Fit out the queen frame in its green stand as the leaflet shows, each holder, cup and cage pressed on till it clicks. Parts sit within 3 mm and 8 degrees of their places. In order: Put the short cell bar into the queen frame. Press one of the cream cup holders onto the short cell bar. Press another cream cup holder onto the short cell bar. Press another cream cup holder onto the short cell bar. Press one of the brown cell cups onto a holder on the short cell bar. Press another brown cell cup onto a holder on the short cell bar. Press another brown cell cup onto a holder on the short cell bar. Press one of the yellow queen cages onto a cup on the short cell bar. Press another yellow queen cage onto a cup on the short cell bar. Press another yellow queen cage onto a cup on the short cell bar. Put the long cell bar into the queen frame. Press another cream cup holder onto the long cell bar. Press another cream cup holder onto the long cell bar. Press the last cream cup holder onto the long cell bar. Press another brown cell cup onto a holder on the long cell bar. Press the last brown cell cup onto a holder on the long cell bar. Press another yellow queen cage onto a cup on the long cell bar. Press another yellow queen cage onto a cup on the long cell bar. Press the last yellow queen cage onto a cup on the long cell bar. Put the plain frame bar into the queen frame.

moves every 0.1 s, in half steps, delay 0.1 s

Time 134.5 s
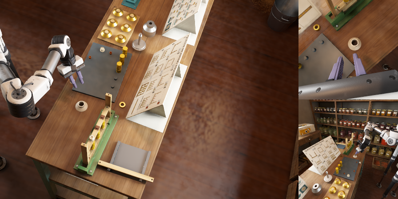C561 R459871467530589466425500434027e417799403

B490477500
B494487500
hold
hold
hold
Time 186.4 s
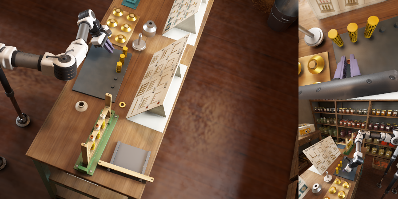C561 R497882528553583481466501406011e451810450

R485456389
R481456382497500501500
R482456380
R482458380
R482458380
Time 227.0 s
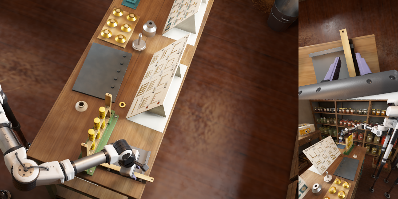C561 R532889372531595492472501404041e432816344

R500526500
R498514499
hold
hold
R500500500500500500469
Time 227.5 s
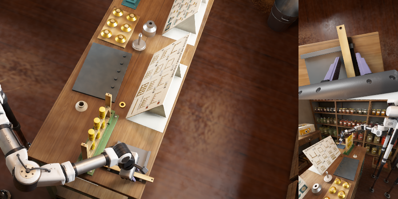C561 R532894372531595492472502404041e432818344

hold
hold
hold
hold
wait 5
R500476500
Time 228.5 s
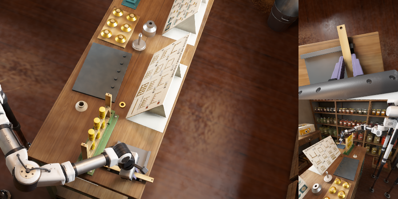C561 R532894372531595492472502404019e432818344

R500452500500498500500
R499436502500494500500
R498438506500488500500
R497454508500482500500
R495468509497476501500
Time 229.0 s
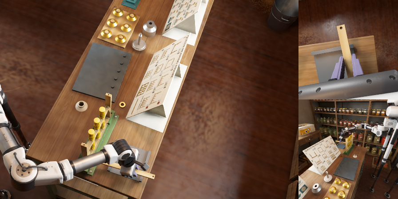C561 R531881372532595494478501403019e430811342

R492466518497466501500
R486454529500454500500
R475442542500444500500
R467432552500440500500
R462424563500438500500
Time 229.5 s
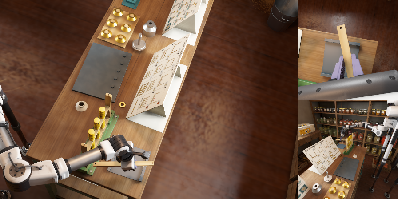C561 R527869380532595506517500402019e425807340

R457418572501438503500
R453414577501438503500
R450414578502438501500
R450414580502438501500
R450414580502438501500
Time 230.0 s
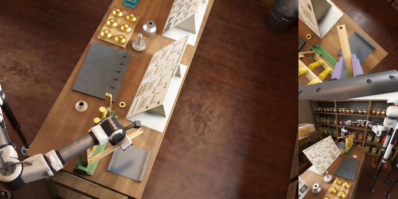C561 R514847398524594522568500427019e423800340

R451416574502442501500
R457424565499450502500
R466440552499464502500
R473456542502476501500
R476478528502488501500
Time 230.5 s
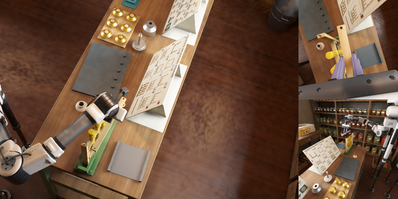C561 R503827415512595530593500463019e427794344

R476496519
R476510515
R477514511
R485512506
hold
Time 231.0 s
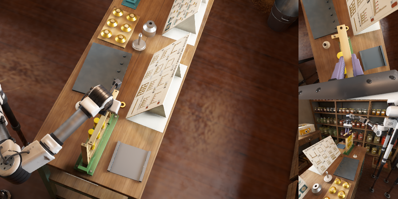C561 R497828419511594531594500466019e425795343

hold
R500500500500498500500
hold
hold
R489502502497500501500
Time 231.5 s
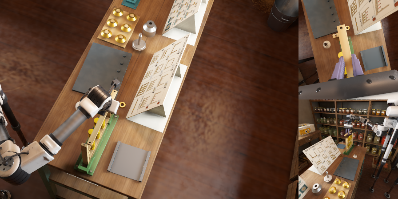C561 R497828419511594531594500467019e425795343

R478504503
R473504504
R475504504498498499500
R484508505
R490510503499500502500
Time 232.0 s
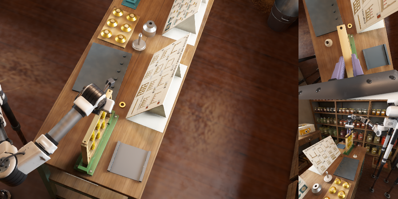C561 R491829420511595529595499467019e423795342

R496510501
R498508499
R500508500
R500512500
R500516500
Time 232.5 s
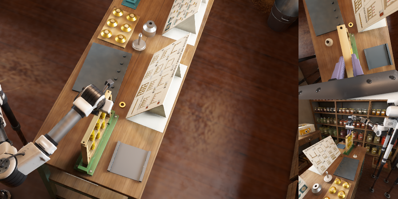C561 R490832421510595530594500467019e422795341

R500518500501500498500
R500516500
R500514500
hold
hold
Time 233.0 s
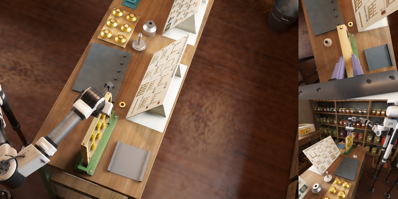C561 R490836421511595530594500467019e422798340

R501502498500500500520
hold
hold
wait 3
R500496500
R500478500
